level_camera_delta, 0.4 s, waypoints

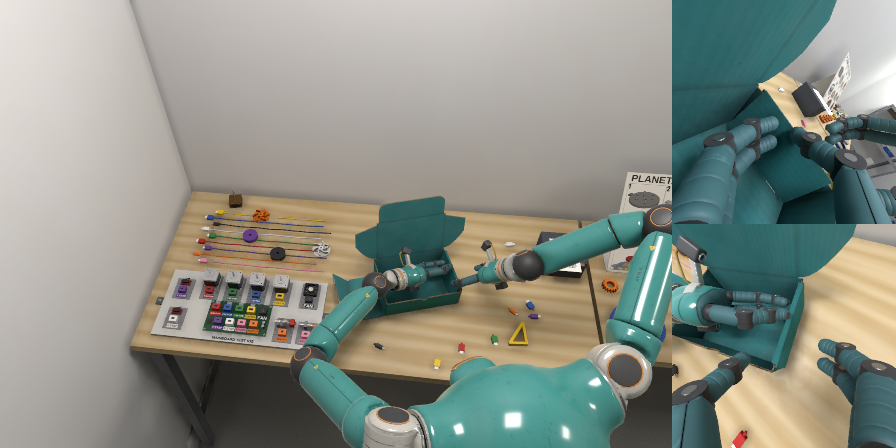R 316 1297 911, -43 80 43, 84 18 52, 75, tips 0 -46 146, 12 45 147, -12 45 147. L 263 1334 973, 87 26 43, 48 -69 -54, 13, tips 0 15 146, 12 -14 146, -12 -15 146. Base. Camera 1406, -3 76 65, 100 3 0

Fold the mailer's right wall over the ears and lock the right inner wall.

R521500511509453495551t500457491i500546488m500545488 L500505500499500501487t500494498i500500500m500501500 B500500500
